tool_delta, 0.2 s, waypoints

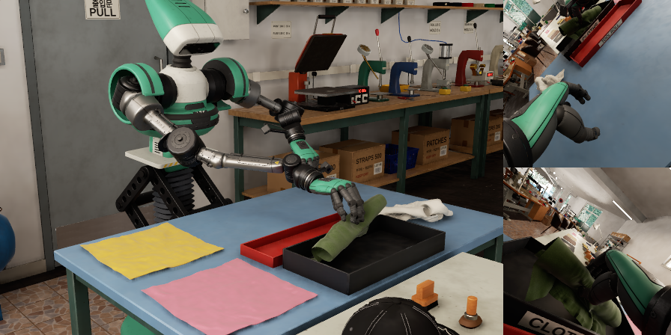R 252 461 1363, 40 81 -43, 54 -59 -61, 14, tips 15 27 124, 22 57 126, 3 56 126, -12 61 121, -28 51 109. L 156 492 1834, 0 100 -2, -44 1 90, 60, tips 15 -9 124, 24 -84 125, 6 -84 125, -10 -40 66, -21 -39 59. Base. Camera 555, 0 23 97, 100 1 0

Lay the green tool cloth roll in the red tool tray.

R500498503500500500487t501512497i499492497m500496498r500500500l500500500 L499500504500500500501t500500500i500500500m500500500r500499500l499500500
